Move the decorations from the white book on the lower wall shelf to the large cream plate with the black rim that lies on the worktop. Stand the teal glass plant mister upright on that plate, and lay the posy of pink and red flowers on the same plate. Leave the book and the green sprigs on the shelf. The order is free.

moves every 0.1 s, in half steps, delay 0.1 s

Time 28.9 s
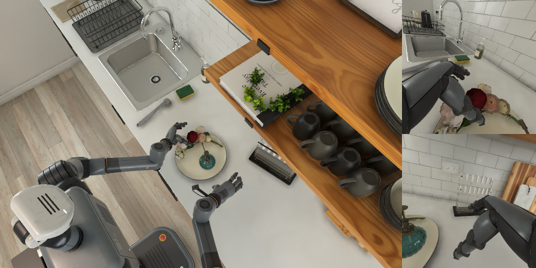C563 R507820349505583555591473533096t517487622i529606623m506606625r482607621e493762229 L458828416571567522529500404096t517513622i529394623m506393625r482393621e349778354

L465428512e452470519
L467424526e460468523
L474430530e467468523
L481442528
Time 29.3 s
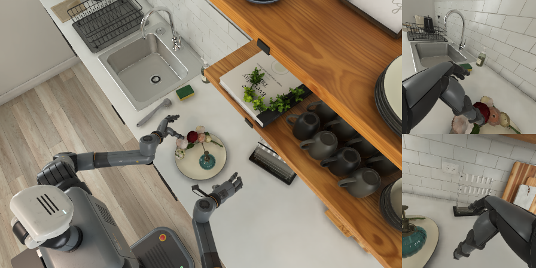C563 R507820349505583555590473533096t517487622i529606623m506606625r482607621e493762229 L451814419571567522529500404096t517513622i529394623m506393625r482393621e341773358

L486458519
L491474511
L496488505
hold
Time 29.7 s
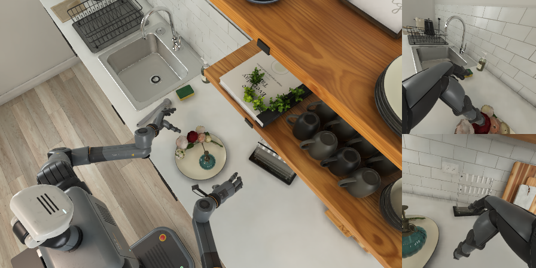C563 R507820349505583555591473533096t517487622i529606623m506606625r482607621e493762229 L448806423572566522529500404096t517513622i529394623m506393625r482393621e337769361

L500500500
hold
hold
hold
